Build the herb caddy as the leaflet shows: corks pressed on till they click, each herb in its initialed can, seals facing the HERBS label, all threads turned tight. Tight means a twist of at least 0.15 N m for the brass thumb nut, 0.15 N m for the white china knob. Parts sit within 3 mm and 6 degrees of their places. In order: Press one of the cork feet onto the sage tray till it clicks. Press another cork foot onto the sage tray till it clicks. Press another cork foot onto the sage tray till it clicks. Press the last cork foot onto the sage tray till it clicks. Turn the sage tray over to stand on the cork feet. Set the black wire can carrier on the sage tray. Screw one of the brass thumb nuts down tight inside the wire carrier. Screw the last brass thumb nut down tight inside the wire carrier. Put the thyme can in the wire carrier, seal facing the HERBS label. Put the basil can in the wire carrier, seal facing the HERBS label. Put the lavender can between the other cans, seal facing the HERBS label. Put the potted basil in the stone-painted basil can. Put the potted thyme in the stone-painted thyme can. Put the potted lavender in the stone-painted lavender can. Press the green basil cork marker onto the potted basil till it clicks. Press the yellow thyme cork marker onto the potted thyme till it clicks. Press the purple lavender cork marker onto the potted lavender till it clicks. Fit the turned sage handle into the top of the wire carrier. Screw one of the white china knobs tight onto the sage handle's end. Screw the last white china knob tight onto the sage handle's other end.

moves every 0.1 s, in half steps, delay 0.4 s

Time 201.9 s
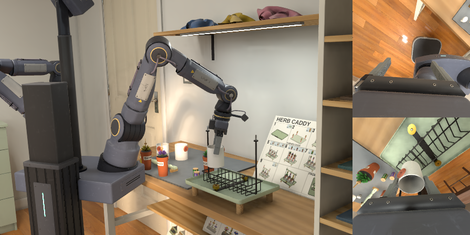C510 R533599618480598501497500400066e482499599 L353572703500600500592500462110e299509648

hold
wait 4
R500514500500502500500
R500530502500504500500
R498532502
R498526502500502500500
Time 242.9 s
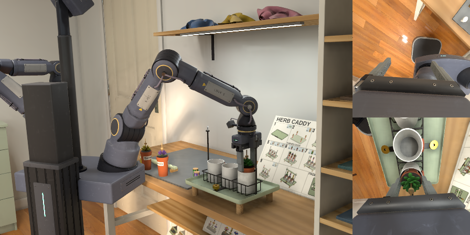C510 R558608585500600500578500562062e490512581 L353572703500600500592500462110e299509648

R498460500
R498430500e480470525
R498404500e473464535
R498384502e472462539
R496376503e474466539
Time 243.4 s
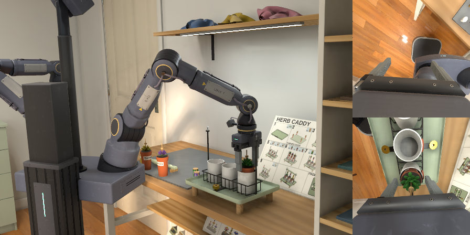C510 R558606585500600500578500562074e489512582 L353572703500600500592500462110e299509648

R479392522500504500500e466460554
R452418552498512500500e452448595
R429444578494520503500
R419468590494524503500e444458673
R413484593494528501500e441478679
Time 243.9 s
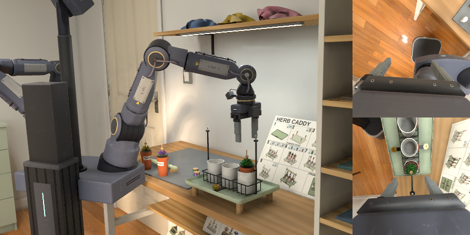C510 R558578585501600500578500562074e482502591 L353572703500600500592500462110e299509648

R411492593494530501500
R413498591494530501500
R413502591494532501500
R415506590494532501500
R413508591494530501500
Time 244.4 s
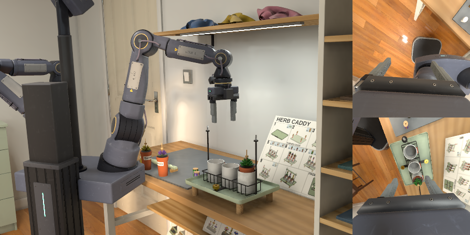C510 R538567607500600494590503544074e467491629 L353572704500600500592500462110e299509648

R413510591494530501500
R415514588494530499500e409556575
R415518590494528499500e405566568
R413520591494526499500e405570554
R415522588496524499500e409572541
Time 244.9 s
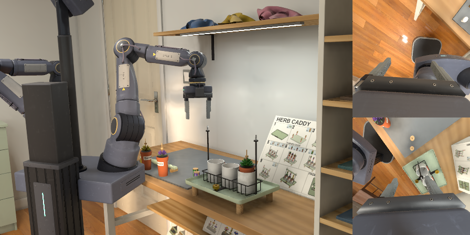C510 R515568633498599488598504517074e445497661 L353572704500600500592500462110e299509648

R415528590496522501500e411570526
R417532588496520501500e415550497
R419534588498518498500e419532476
R420536586498514498500e429528471
R418542586498512500500e436542482
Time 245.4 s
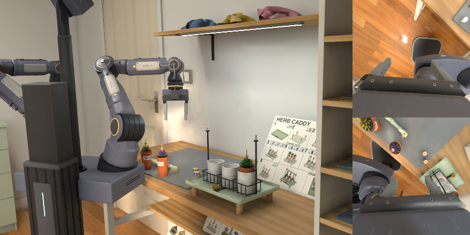C510 R492574657497598483600502492074e419516678 L353572704500600500592500462110e299509648

R422550583500510500500e444556495
R427560578500508500500e457536487
R436572571e465528485
R446580557502502502500e473540498
R464578538e479544505
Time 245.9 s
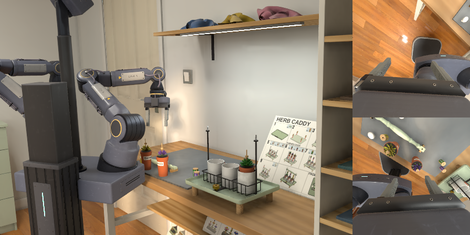C510 R469584681496598479598500478074e398529675 L353572704500600500592500462110e299509648

R483568519e487534508
R495544505
R500518498
hold
hold
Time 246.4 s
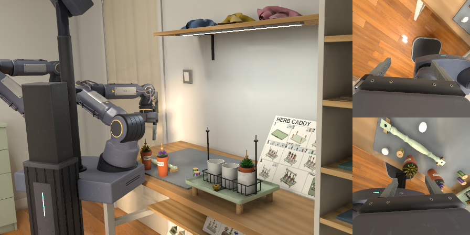C510 R455605697495598479597500475074e389541674 L353572704500600500592500462110e299509648

hold
hold
hold
R504500497
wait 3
R502518498
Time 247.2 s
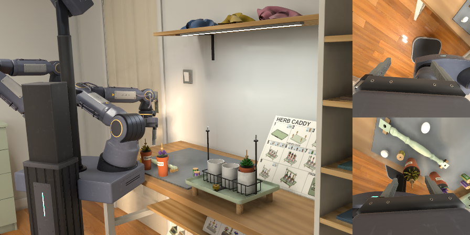C510 R455609697495598480597500475074e388543675 L353572704500600500592500462110e299509648

R504538497
R503546495e498528511
R502542498e495528509
R502524498
R502506498
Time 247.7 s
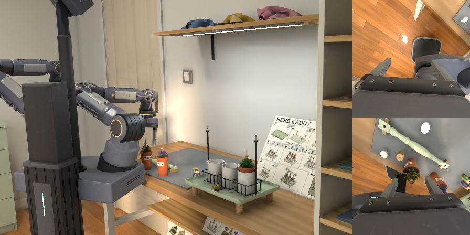C510 R455611697495598480597500476074e388544676 L353572704500600500592500462110e299509648

hold
hold
R500500498500502500494
hold
R502498498500500500500
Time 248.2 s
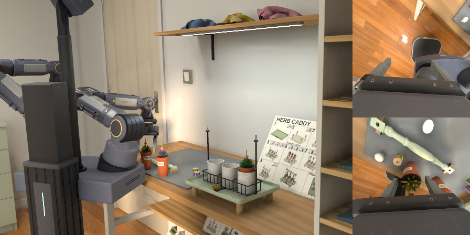C510 R456619696495598480597500475074e388548678 L353572704500600500592500462110e299509648

R502498498
R502500498500500500494
hold
R502498498500500500494
hold
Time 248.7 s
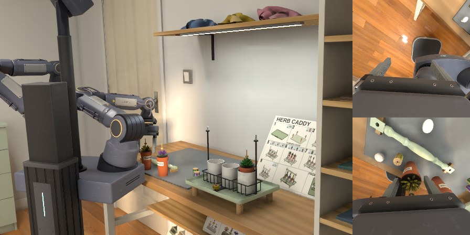C510 R456619696495598480597500475068e388549678 L353572704500600500592500462110e299509648

R502500498502500500494
hold
R500496500500500500494
R502474500
R502444498e500472488
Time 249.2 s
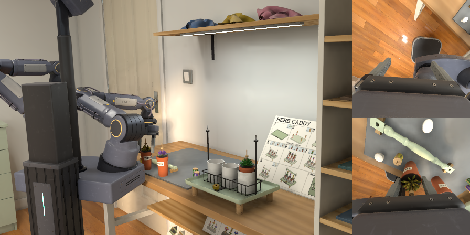C510 R456619696495598479597500475055e388548678 L353572704500600500592500462110e299509648

R507414491500504500500e506460485
R514392484500508500500e512448484
R526382472500516500500e524438486
R536384460500524500500e537416476
R546392448498530500500e550404470
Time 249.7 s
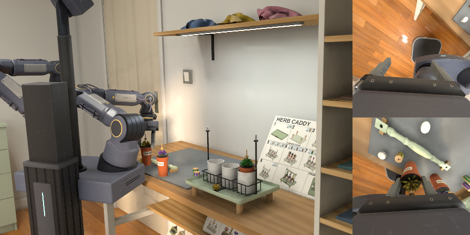C510 R456611696495598480597500475055e388545676 L353572704500600500592500462110e299509648

R555400439498536500500e559402464
R564408431500542500500e567406461
R569418426500544500500e570418458
R575428421498546500500e574426458
R578436419498550500500e579434459
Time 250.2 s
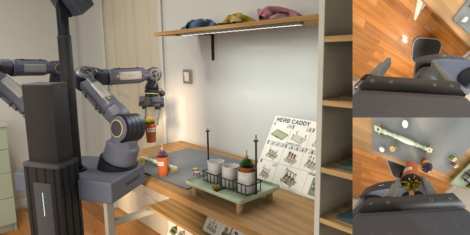C510 R465580687491598481589500455055e396526670 L353572704500600500592500462110e299509648

R582442416500552500500e577452478
R584448414500552500500e581458473
R585456412498552500500e585462472
R585464410498550498500
R585470412500548498500
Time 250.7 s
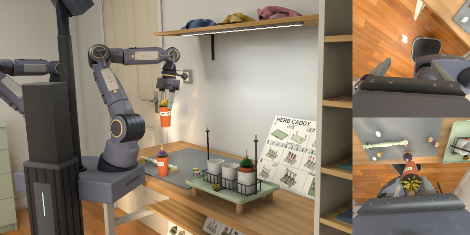C510 R484560667483598487562500421055e415503659 L353572704500600500592500462110e299509648

R591476409500548500500
R590486407500546500500
R590496407500544498500
R589514409500538498500
R584536416500532498500
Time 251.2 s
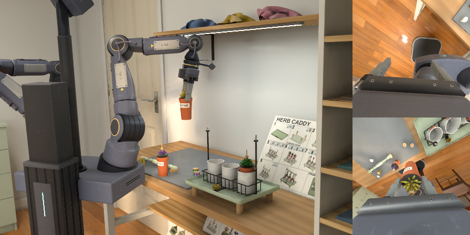C510 R507549643479598496519500402055e439495653 L353572704500600500592500462110e299509648

R557572440500522498500
R530604469500510498500
R511618492
R502614502500500498500
R501594504e523504466
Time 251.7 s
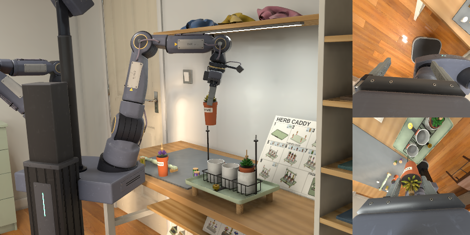C510 R530554620479598504483500402055e466492639 L353572703500600500592500462110e299509648

R500566502
R498536502
hold
hold
hold
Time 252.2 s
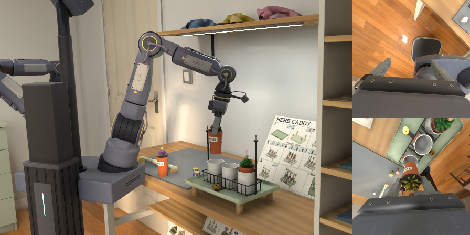C510 R533582617479598504480500402055e474493628 L353572703500600500592500462110e299509648

R500500500
hold
hold
hold
hold
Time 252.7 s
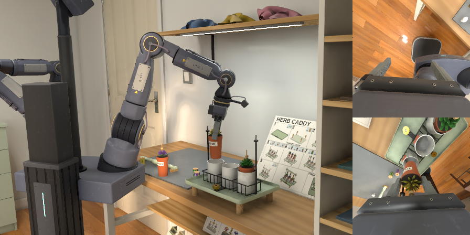C510 R533585617480598504480500402055e475493627 L353572703500600500592500462110e299509648

hold
hold
hold
R498498500
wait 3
R498510498
R498522498
R498536500
R500544500
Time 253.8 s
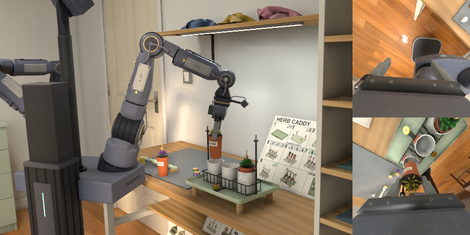C510 R533585618480598504480500402055e475493628 L353572703500600500592500462110e299509648

R500536500
R498524498
R498526498
R498540500
R500542500
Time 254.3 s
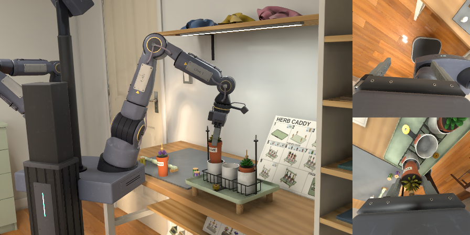C510 R532592618479598504480500402055e479495630 L353572703500600500592500462110e299509648

R500536500
R500526498
R500520498
R500512500
R498508500
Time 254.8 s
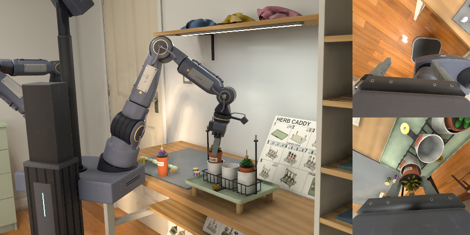C510 R532602618479598504480500402055e485498635 L353572703500600500592500462110e299509648

R498504500
hold
hold
R500502498500500500513
hold
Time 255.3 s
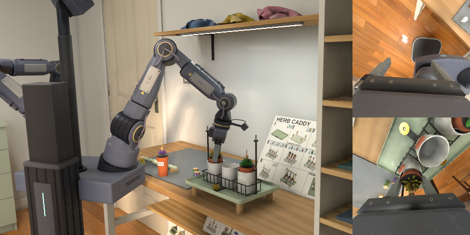C510 R532607618480598504480500402055e488500637 L353572703500600500592500462110e299509648

hold
hold
hold
R498498500
R498486500
R500468498
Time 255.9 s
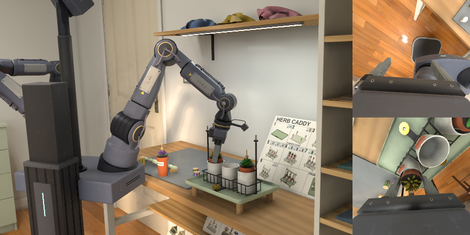C510 R532608618479598504480500402067e488501638 L353572703500600500592500462110e299509648

R500448498
R500432500e459474470
R498424500e456474464
R498422500
R498442498
